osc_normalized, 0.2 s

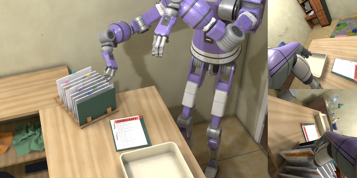R 412 -418 142, 45 -20 -87, 41 91 0, 0, tips 15 39 124, 23 53 125, 8 53 126, -10 41 58. L 480 -66 475, 0 0 -100, -100 0 0, 96, tips 15 12 123, 21 -106 124, 4 -106 125, -13 -107 122. Base. Camera 1766 554 1378, -67 -40 -62, -49 87 -4

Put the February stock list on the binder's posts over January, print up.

[0.005, -0.003, 0.118, 0.000, 0.000, 0.000, 1.00, 0.000, 0.000, 0.000, 0.000, 0.000, 0.000, 0.000, 0.000, 0.000, 0.000, 0.000, 0.000, 0.000, 0.000, 0.000, 0.000, 0.000, 0.000, -1.00, 0.000, 0.000, 0.000, 0.000, 0.000, 0.000, 0.000, 0.000, 0.000, 0.000, 0.000, 0.000, 0.000, 0.000, 0.000]
